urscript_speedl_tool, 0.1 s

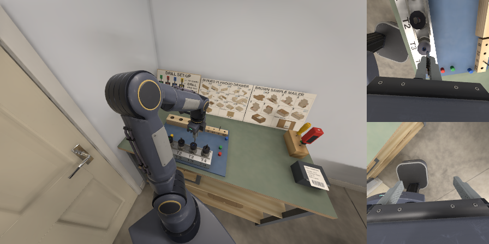R 503 400 -56, 0 100 0, 59 0 -80, 110. L 68 536 431, 1 100 0, 57 0 82, 7. Base. Head 54 45. Camera 1597, 0 71 71, 100 0 0

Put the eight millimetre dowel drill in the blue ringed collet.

speedl(in_tool([0.000, 0.000, 0.000, 0.00, 0.00, 0.00]), a=5) # right
rq_move(0) # right
speedl(in_tool([0.001, -0.005, 0.058, 0.04, -0.01, -0.10]), a=5) # left
rq_move(255) # left
set_base([0.000, 0.000, 0.00])
set_head([0.00, 0.00])
